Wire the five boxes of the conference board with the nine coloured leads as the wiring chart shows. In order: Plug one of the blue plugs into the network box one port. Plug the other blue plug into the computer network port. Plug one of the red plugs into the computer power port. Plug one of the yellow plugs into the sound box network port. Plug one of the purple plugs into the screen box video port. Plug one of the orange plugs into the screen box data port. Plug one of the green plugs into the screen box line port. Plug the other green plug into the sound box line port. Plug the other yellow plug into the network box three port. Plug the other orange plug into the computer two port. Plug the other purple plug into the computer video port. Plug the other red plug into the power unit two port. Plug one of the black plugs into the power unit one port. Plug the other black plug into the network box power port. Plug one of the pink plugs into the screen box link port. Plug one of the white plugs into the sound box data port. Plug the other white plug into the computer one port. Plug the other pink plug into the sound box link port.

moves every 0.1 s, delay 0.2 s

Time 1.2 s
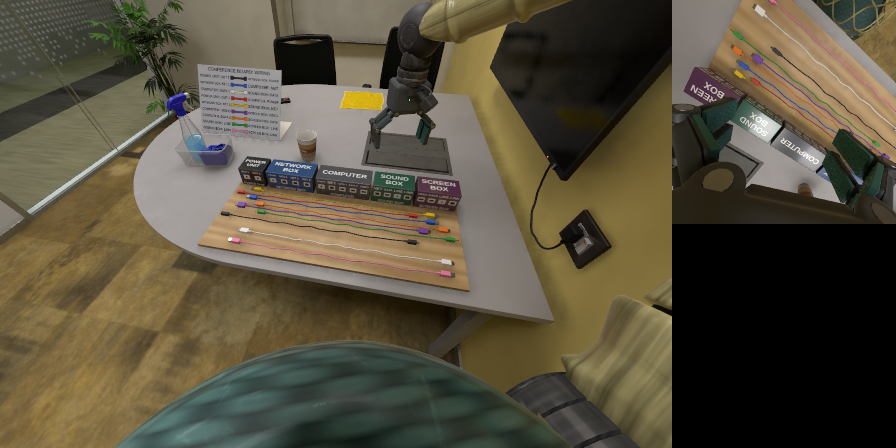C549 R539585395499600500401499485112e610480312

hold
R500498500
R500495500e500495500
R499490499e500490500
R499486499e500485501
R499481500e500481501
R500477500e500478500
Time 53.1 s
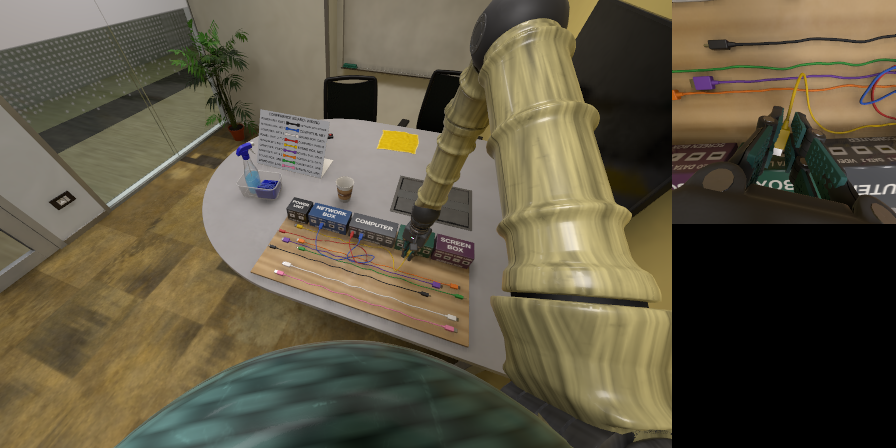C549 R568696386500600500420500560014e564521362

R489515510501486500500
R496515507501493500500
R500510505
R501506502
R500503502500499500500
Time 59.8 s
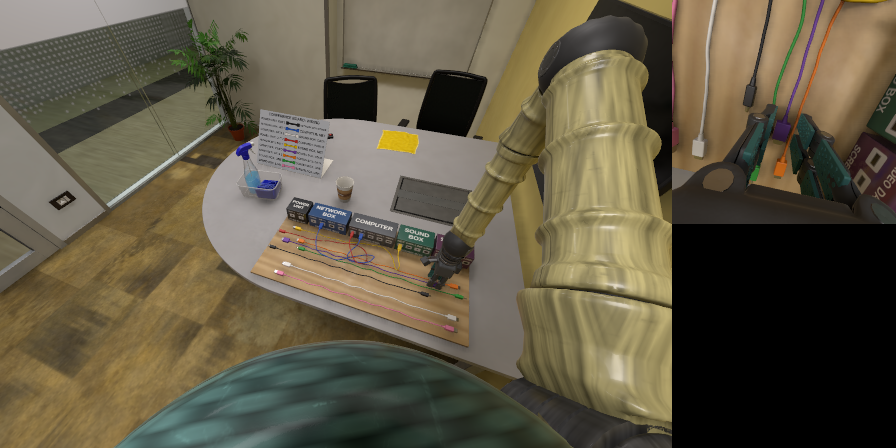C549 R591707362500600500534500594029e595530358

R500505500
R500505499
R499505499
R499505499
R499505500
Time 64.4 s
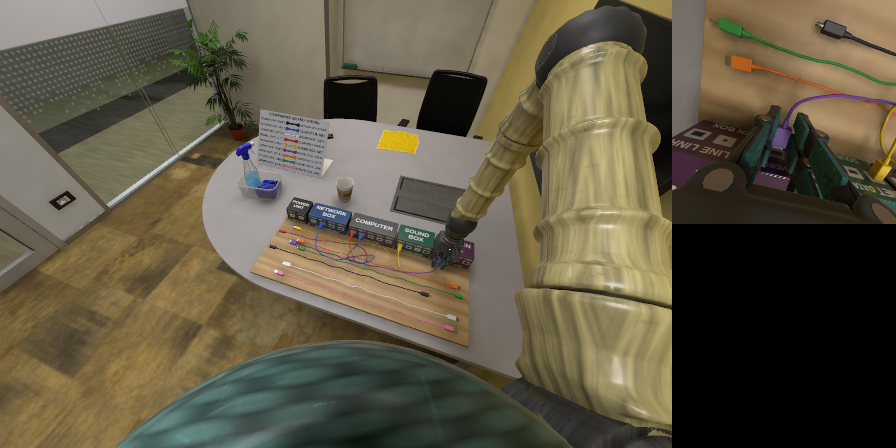C549 R598703380500600501406500535020e592527358

R501500504
R502499504
R502499506
R502499506
R502499507
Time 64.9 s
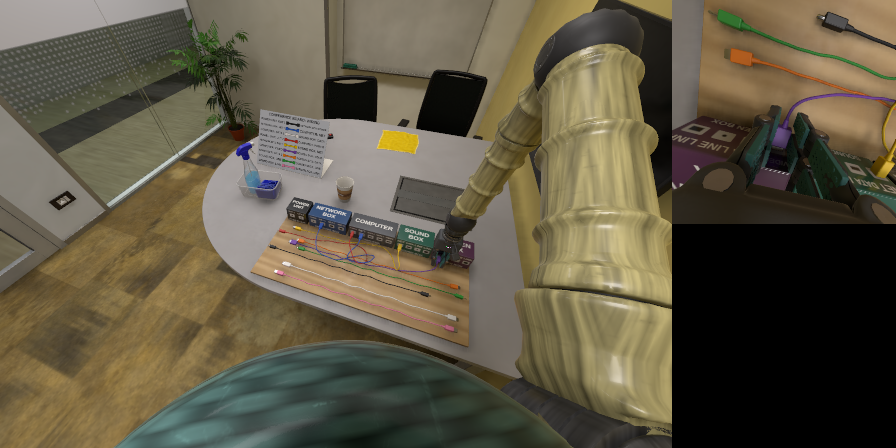C549 R598703382499600500406500535020e592528358

R503499508
hold
hold
hold
R501499505
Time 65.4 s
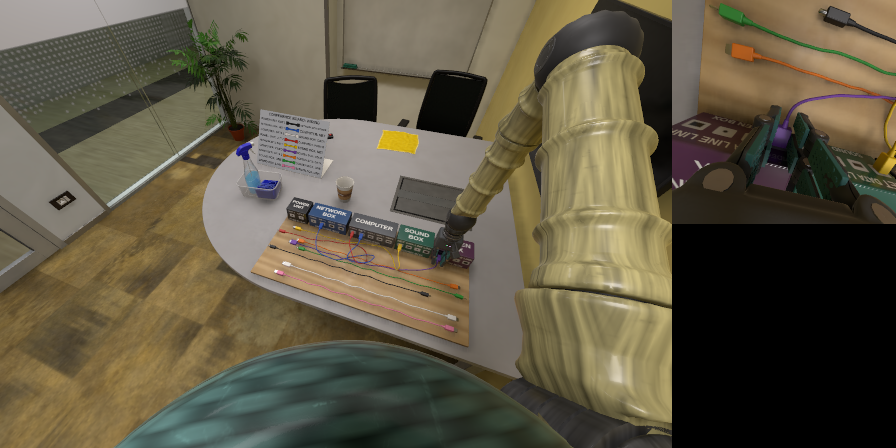C549 R599703383499600499406500535020e592528358

R501499506
hold
hold
R501500503
R500500500502500499510
R500500500501500500507
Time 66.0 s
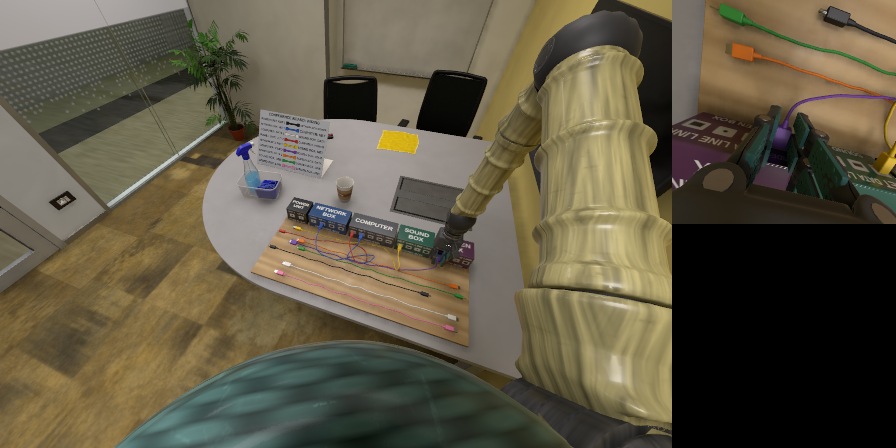C549 R599703383499600499406500535020e592528359

R499499499500500500500
hold
R499497499
R499487495500503500500
R499476490500508500500
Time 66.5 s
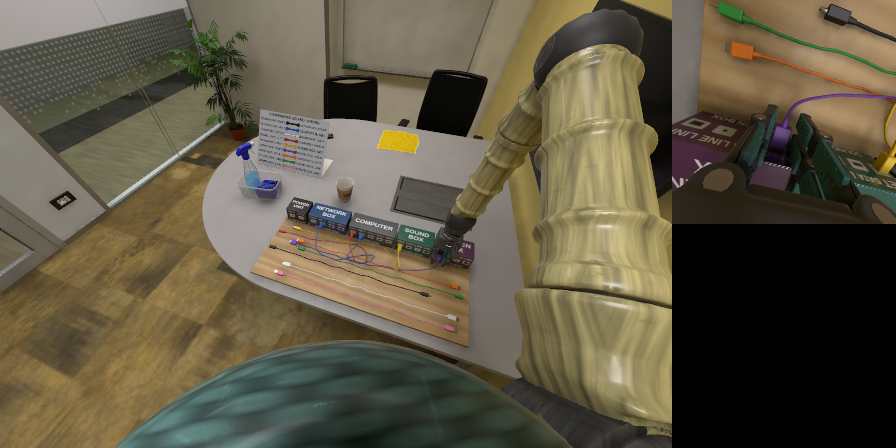C549 R599703383500600500406500535027e591528358

R501476486500517500500
R503484484500525500503
R505492484500528500500
R505497486500529500500
R506499486500529500500
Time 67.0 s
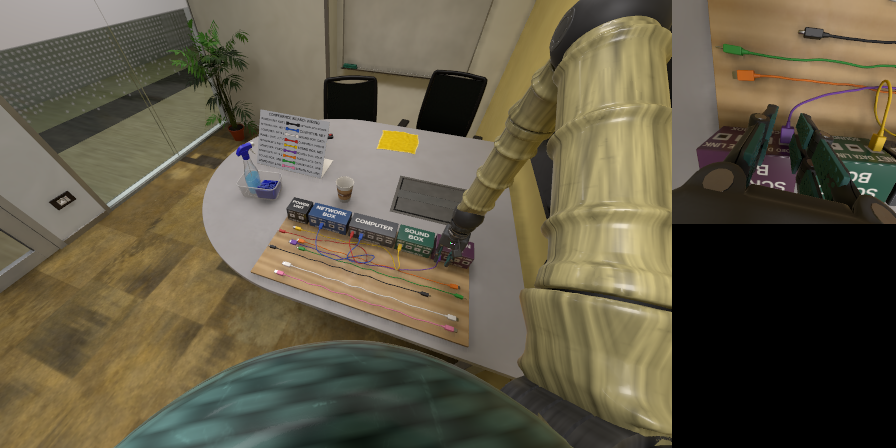C549 R600694378500600501418500557029e591519355

R505500486500528500500
R505501486500528500500
R506502486499529500503
R506504487500529500500
R506506487500528500500
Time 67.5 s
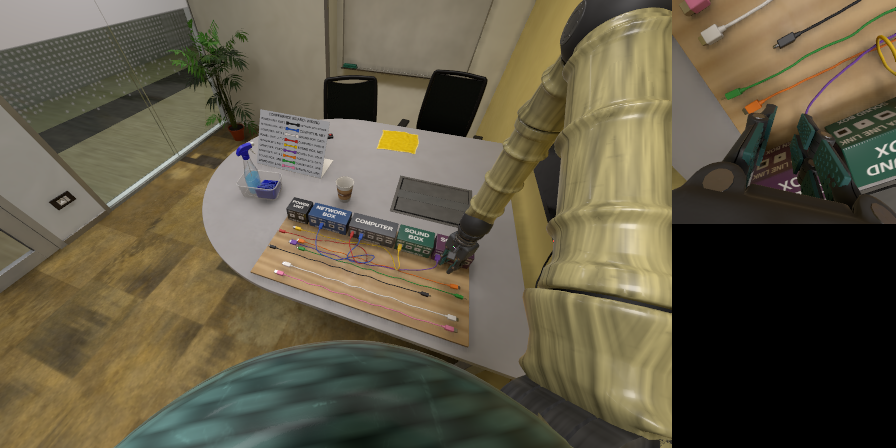C549 R603693370500600501460499591030e593517353

R506508487500528500500
R505511487500527500500
R504517489500522500500
R503521493500516500503
R501519496500509500500
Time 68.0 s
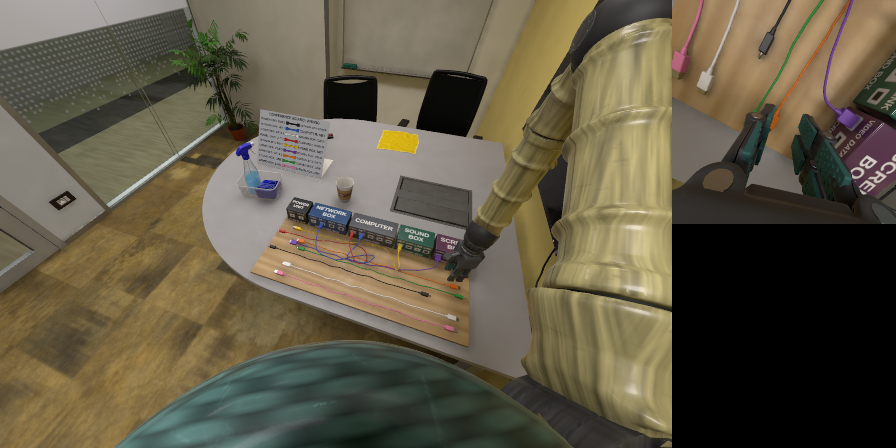C549 R606696363500600500508500600033e598520352

R500513499
R499507500
R499504500
hold
hold
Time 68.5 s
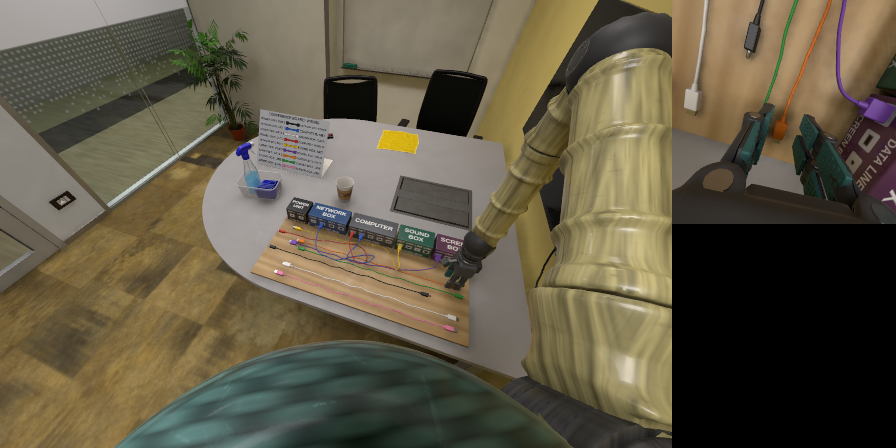C549 R607706360501600500528500596036e603528354

hold
R500500499500500500489
R501502498
R502504497
R502505497
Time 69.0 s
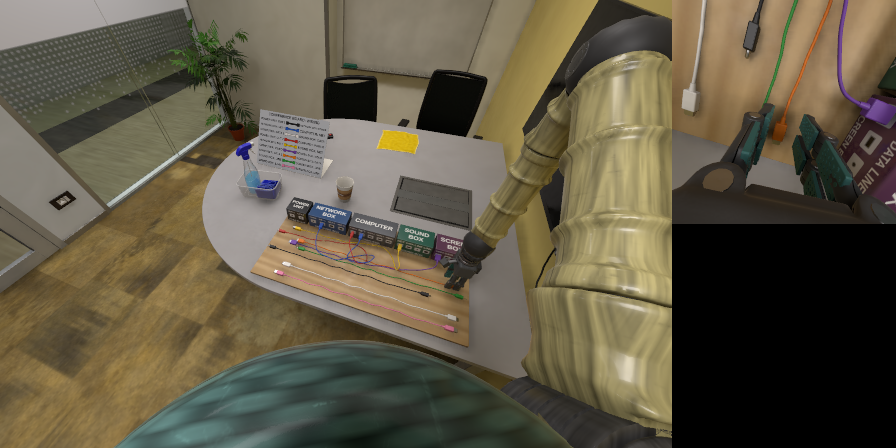C549 R607706360501600500528500596036e603529354

R501504498
R500504499
R500504500
R500504500
R499504500
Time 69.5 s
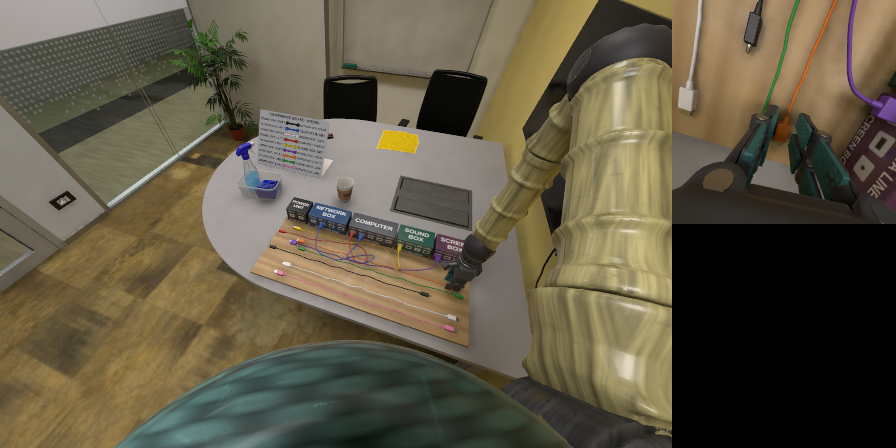C549 R608709359501600500528500596025e605531354

R499504500
R499504500
R500504500
R500505499
R500505499
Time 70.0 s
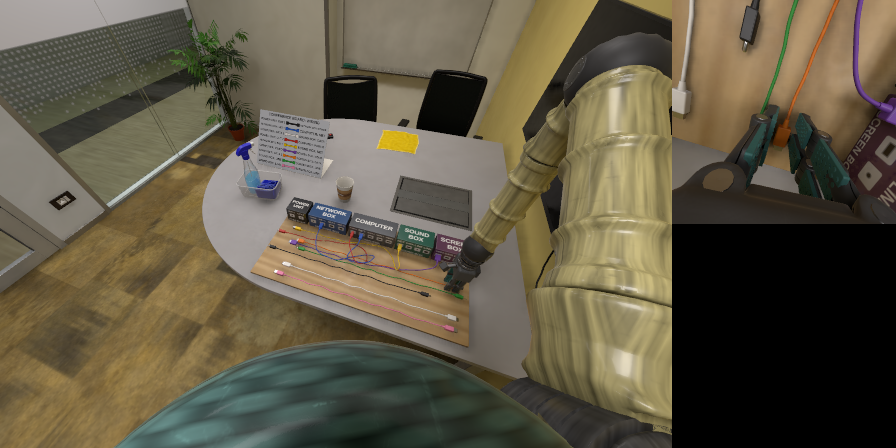C549 R608711360501600500528500596025e606534354

R500500500
hold
hold
hold
hold
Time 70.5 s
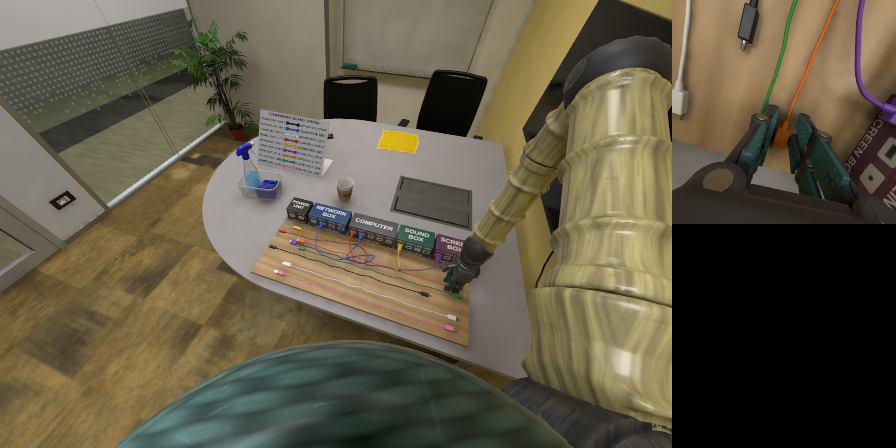C549 R608712360500600500528500596025e606534354

hold
R499500499500500500475
hold
hold
hold
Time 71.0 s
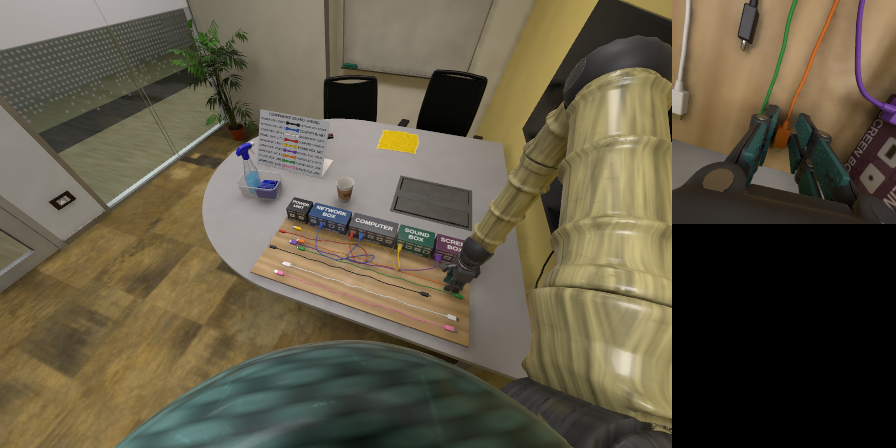C549 R608712360500600500528500596025e607534354

hold
hold
R497484501501499500500
R493468503501496500500
R492465506500486500500
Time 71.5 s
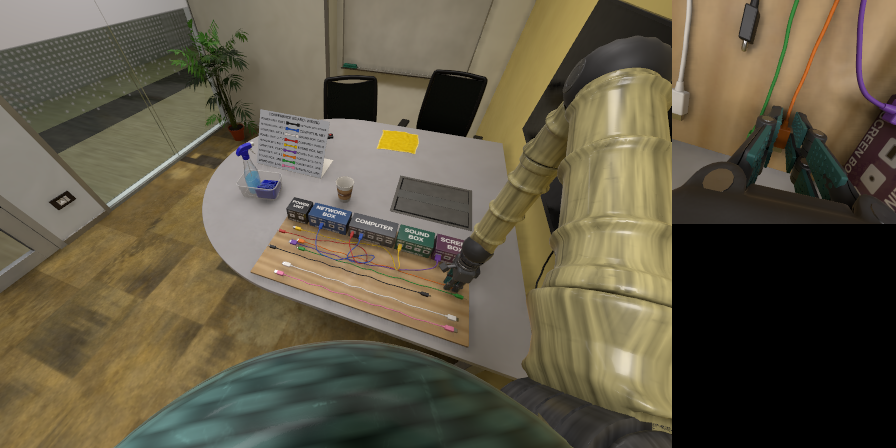C549 R608712359500600500528500596016e606535354

R493472508499476500500
R495482509499472500500
R498490509499471500500
R500495508500471500500
R500496508500471500500
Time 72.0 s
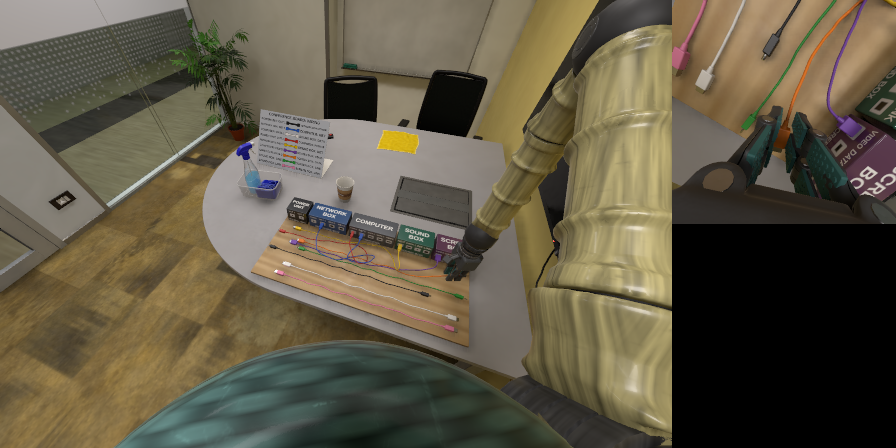C549 R605698363500600500497500600016e599520352

R499497508500472500500
R499499509500472499500
R500500509500471499500
R501501509500471500500
R501503509500472500500
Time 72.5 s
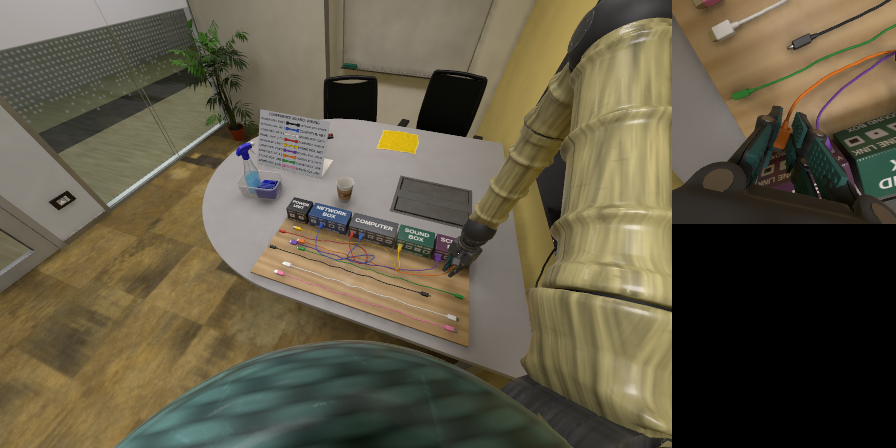C549 R605696368500600500445500583016e596519353

R501505509500472500500
R501508510500476500500
R501511510500482500500
R501512508501489500500
R501510505
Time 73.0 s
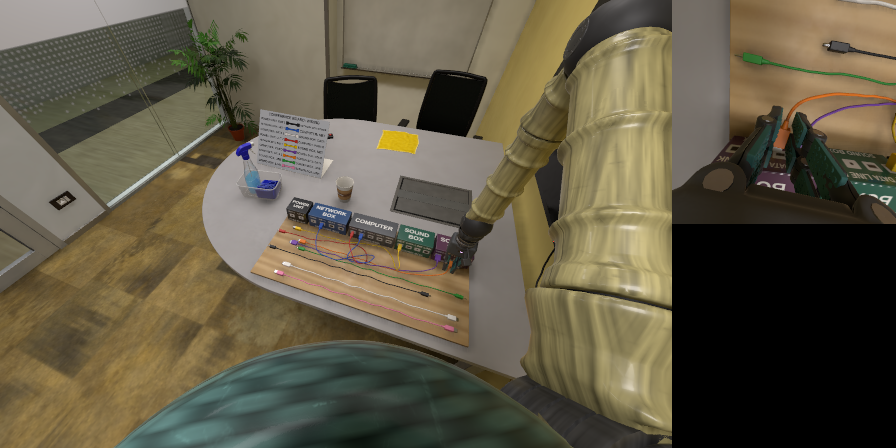C549 R605698373500600500410500544016e597523354

R501507503
R500504501500500500500
hold
hold
R500499500
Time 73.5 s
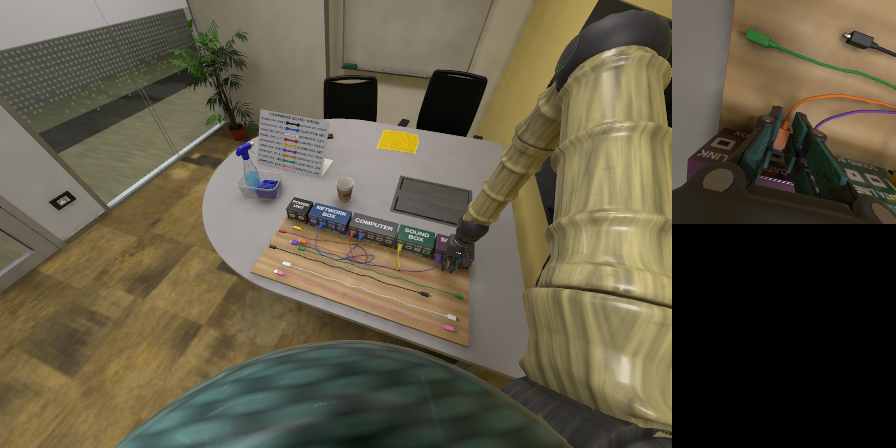C549 R606704376500600500406500535016e599528355

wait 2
R500500502
R500499504
R501499505
R501499505
R501500504
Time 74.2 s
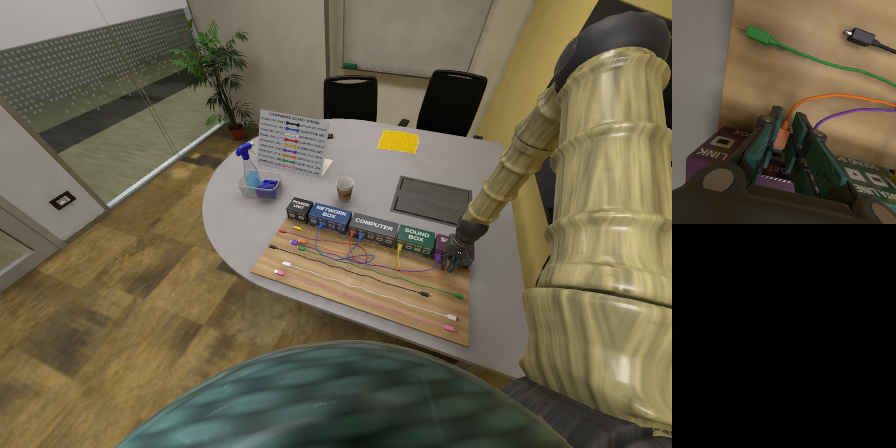C549 R606704377500600500406500535016e599528355

R501500504
R502500505
R502500506
R502500507
R503500508
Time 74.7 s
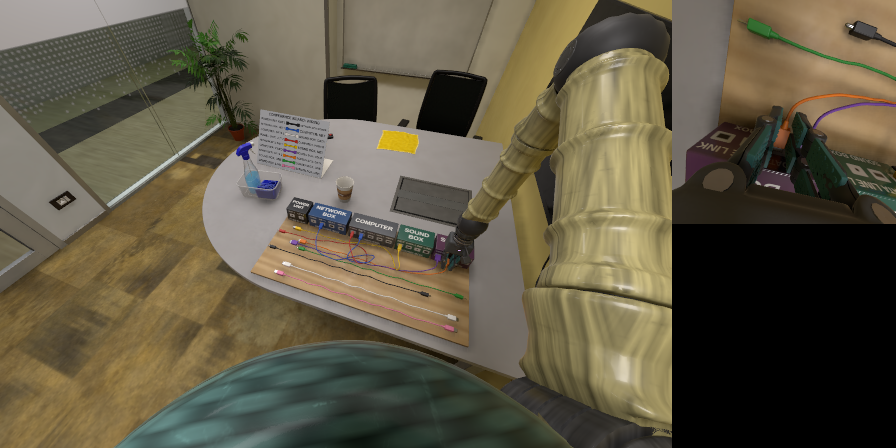C549 R607704379499600500406499535016e599529356

R503500508
R502500507
hold
hold
R501499502
R500499501501500499510
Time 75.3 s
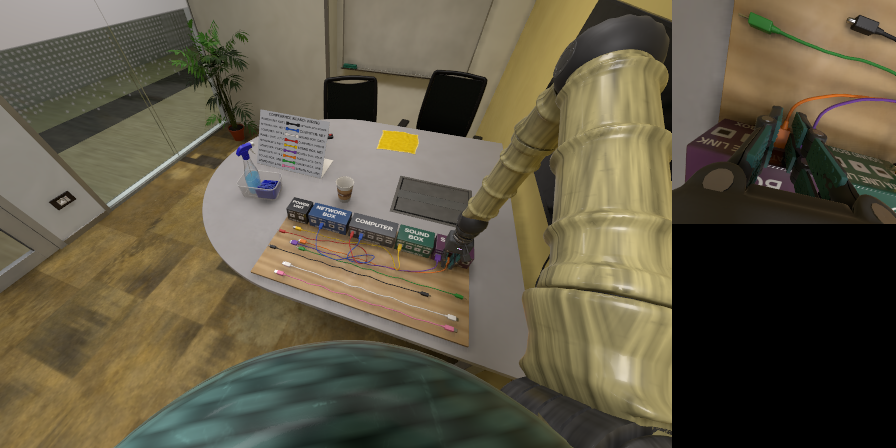C549 R607704380499600499406499535016e599529356

R500499500501500500507
hold
hold
R499497499
R498486495500503499500
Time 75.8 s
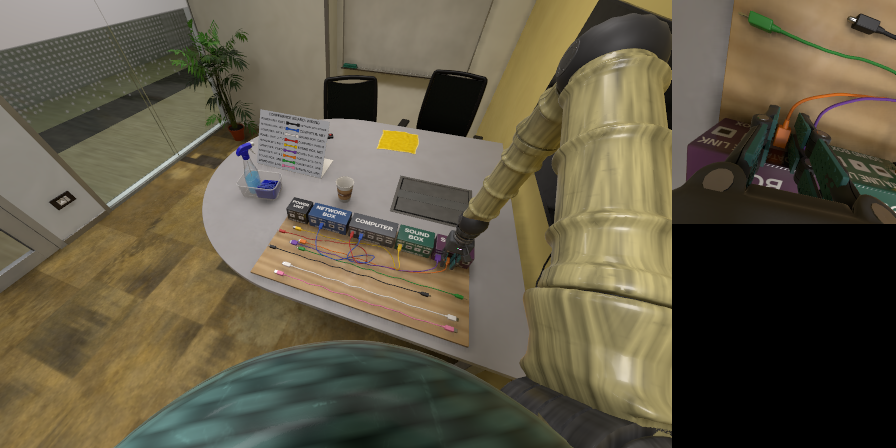C549 R607703380499600500406499535023e600528355

R498475490500507499500
R498476485500515500500
R499483482500523500503
R500491482500527500500
R500496484500528500500
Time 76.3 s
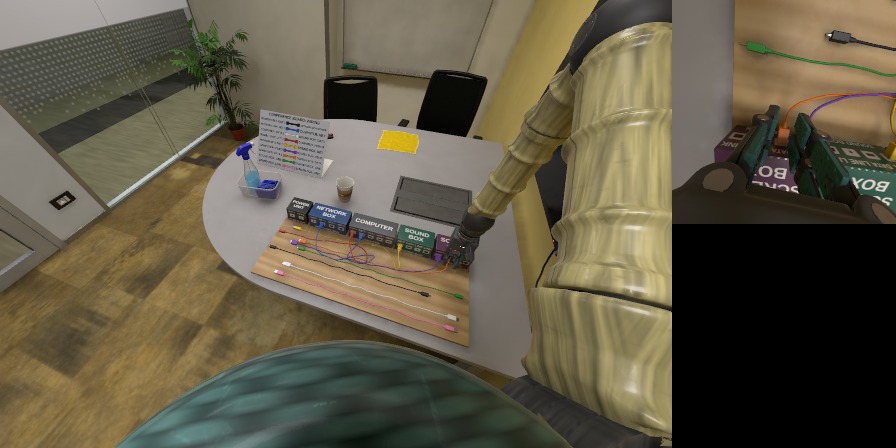C549 R607695375500600500414500551024e598520353

R501498483499528500500
R501498484500527500500
R500500484500527500500
R501501484500527501503
R502502484500527501503
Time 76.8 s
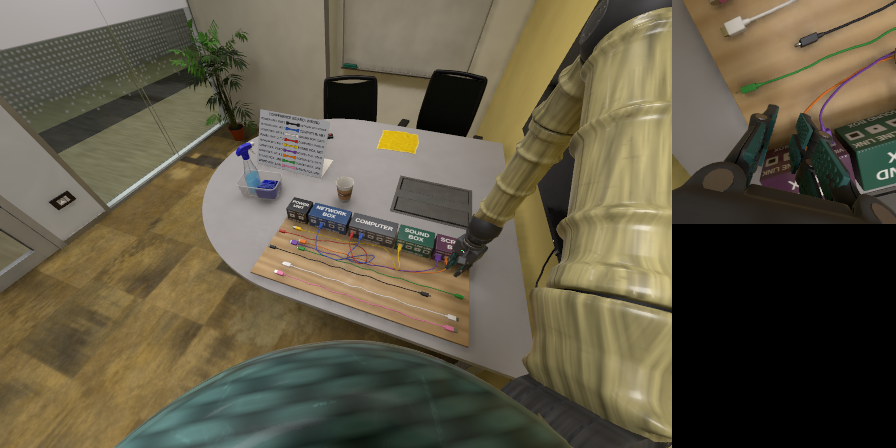C549 R607693366500600501451500587026e598516351

R502503484500527500500
R501505484500527500500
R500506484500527500500
R501508484500527500500
R501512485500526500500
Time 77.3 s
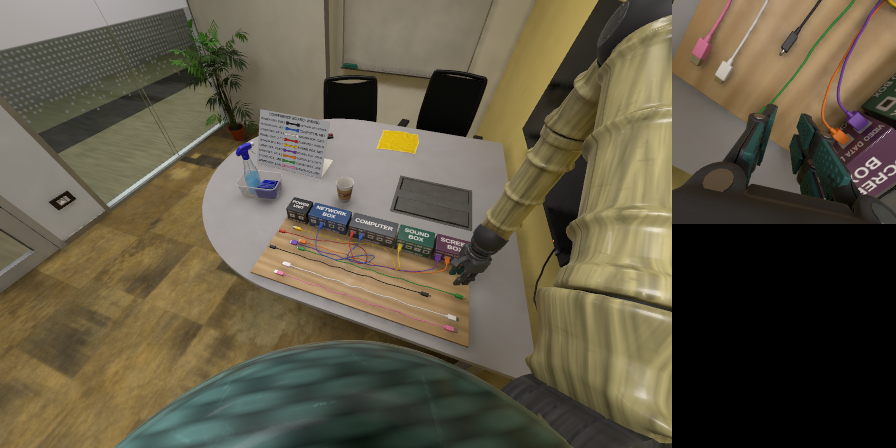C549 R608695357500600501502499600029e603517348

R501517488500520500500
R501519492500514500500
R500516496500508500500
R499512498
R499507500
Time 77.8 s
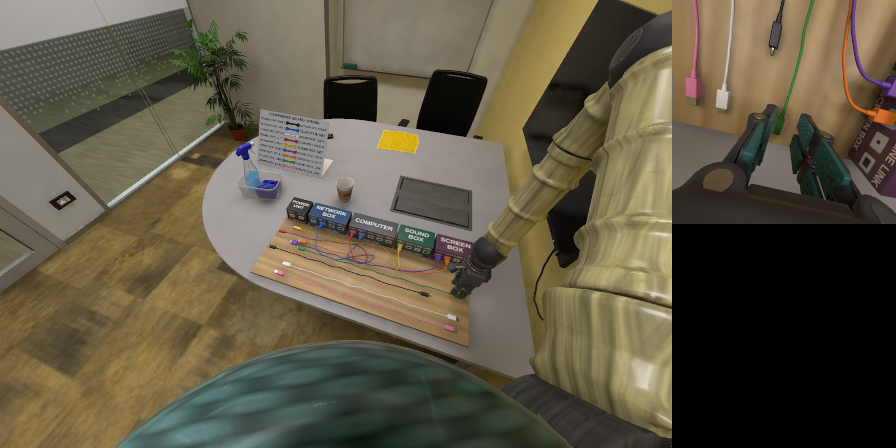C549 R608703351500600500539500592029e612524347

R499503500
R499501500
hold
hold
R500499500
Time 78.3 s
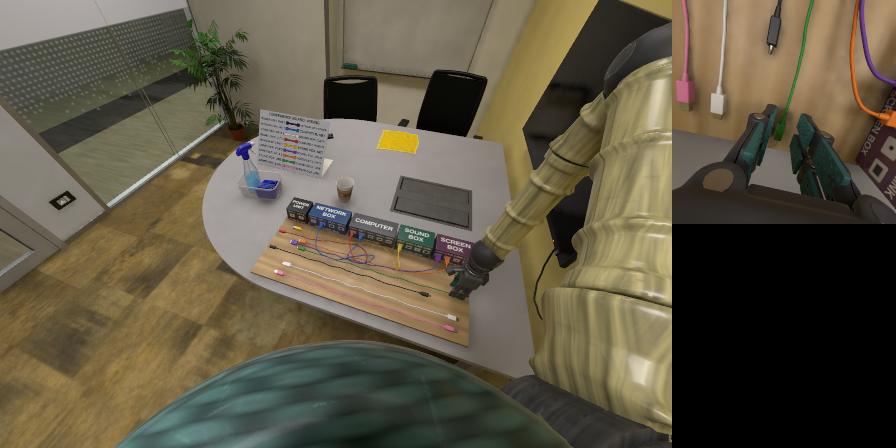C549 R608706351500600500540500592029e614528348

R500500500500500500491
R500501499
R501503498
R501504497
R501504497
R500504498
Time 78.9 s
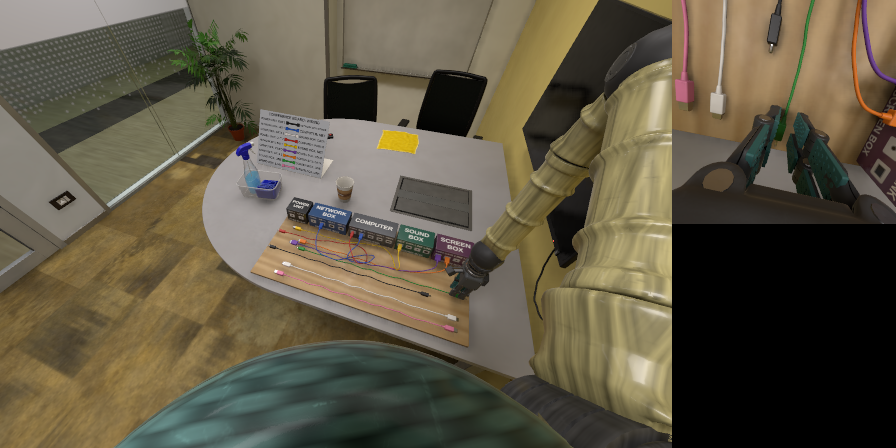C549 R609707350500600500540500592020e615529348

R500504499
R500504500
R499504500
R499504500
R499504500
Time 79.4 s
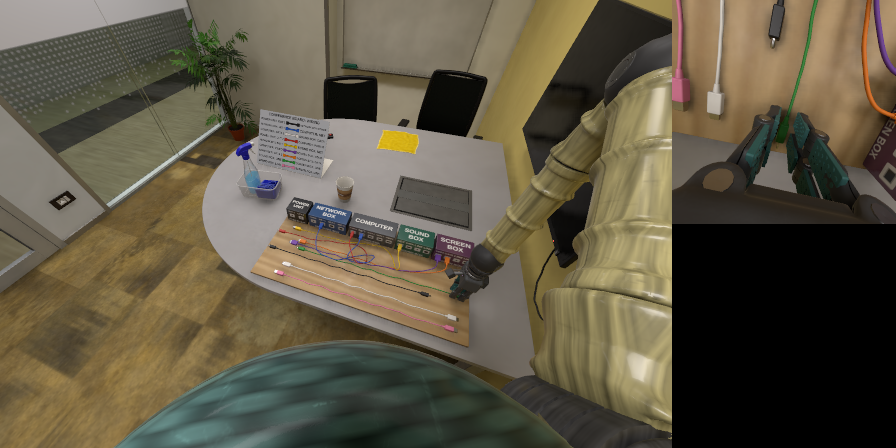C549 R609709350500600500540500592020e617532348

R500504500
R500504499
R500504499
R500504500
R499499500
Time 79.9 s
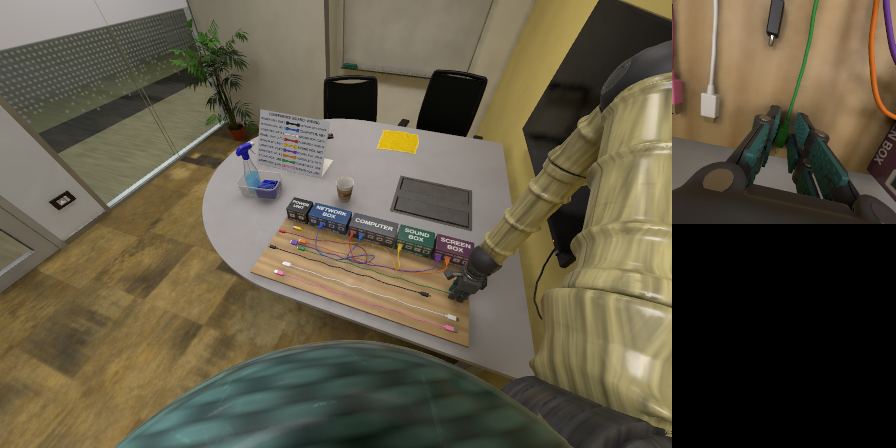C549 R609712350500600500540500592020e618534348

hold
R500500500
hold
hold
hold
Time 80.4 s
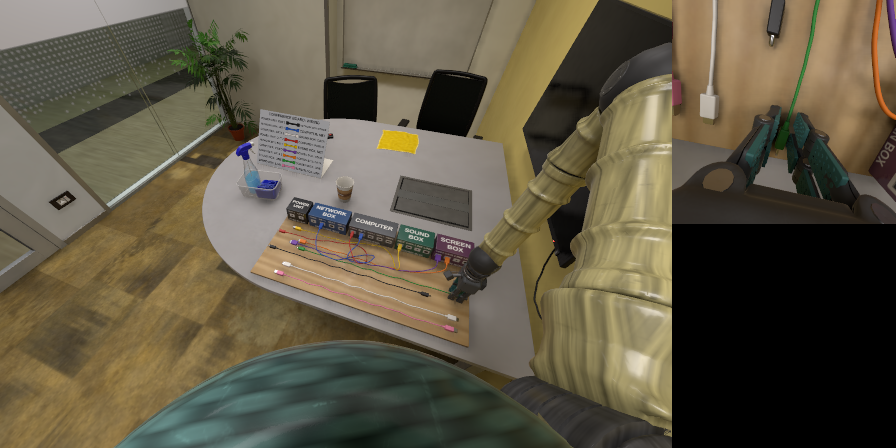C549 R609712350500600500540500592020e618535348

R500500500500500500480
hold
hold
hold
hold
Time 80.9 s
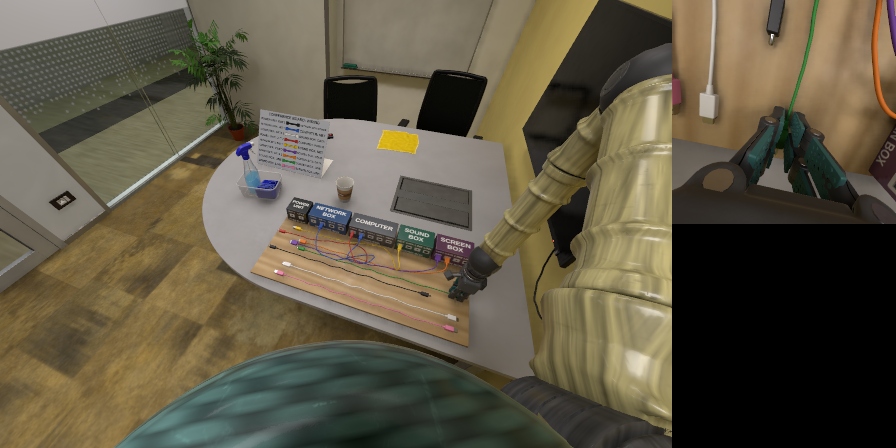C549 R609712350500600500540500592011e618535348

hold
R496487503500496500500
R493475507500490500500
R494474510500481499500
R497481511500474499500
R501488513500471500500
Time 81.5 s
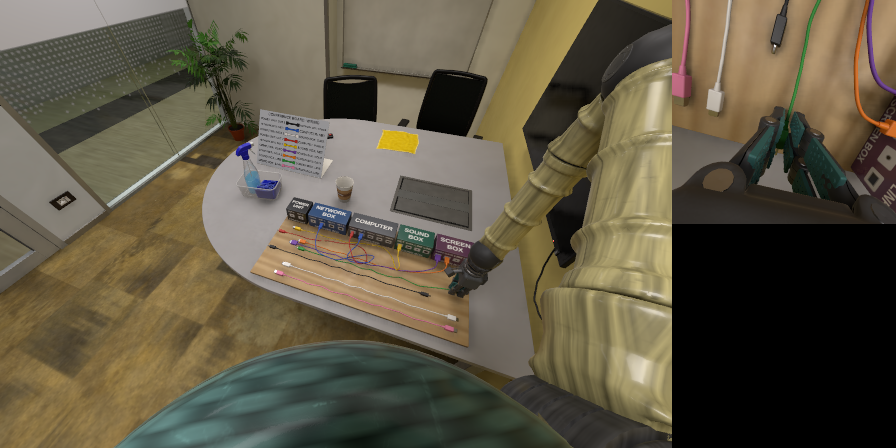C549 R608707351500600500533500594011e614529348

R503492512499470500500
R503493511499470500500
R502493511500470500500
R503494511500470499500
R504495511500471499500
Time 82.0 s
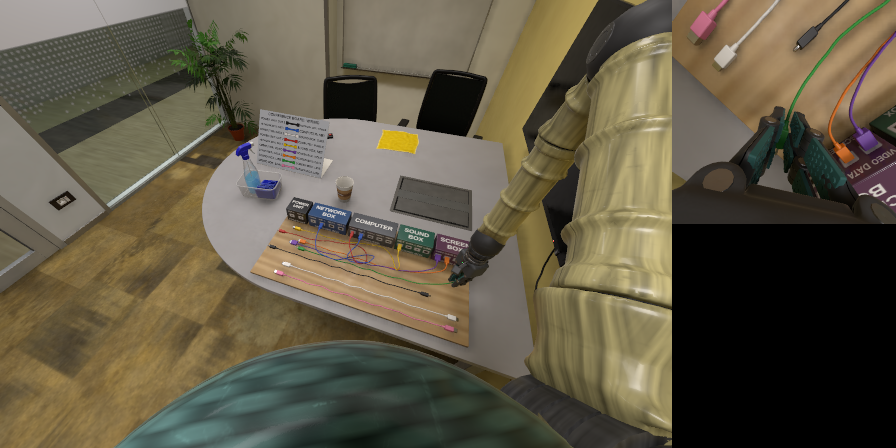C549 R608700358500600500480500598011e604523350

R504496512500471500500
R504497512500470500500
R504498512500470500500
R504500512500471500500
R505505513500475500500
